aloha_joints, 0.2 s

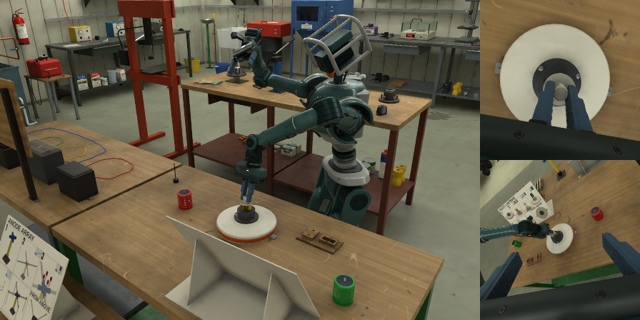R joints 95 44 -39 103 -75 84 35, 433 -114 1414, 39 75 -54, 65 -64 -41, 110. L joints -50 131 31 109 -93 59 97, 474 344 1025, 22 21 -95, 69 -72 0, 16. Torso joints 478. Base. Camera 625 1626 1765, -9 -91 -41, -99 11 -3
[-0.878, 2.280, 0.543, 1.907, -1.629, 1.027, 1.688, 0.15, 1.655, 0.774, -0.675, 1.803, -1.303, 1.473, 0.611, 1.00, 0.478, 0.000, 0.000, 0.000]

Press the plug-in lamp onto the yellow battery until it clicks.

[-0.898, 2.280, 0.542, 1.894, -1.630, 1.009, 1.684, 0.00, 1.655, 0.770, -0.678, 1.798, -1.306, 1.473, 0.609, 1.00, 0.478, 0.000, 0.000, 0.000]
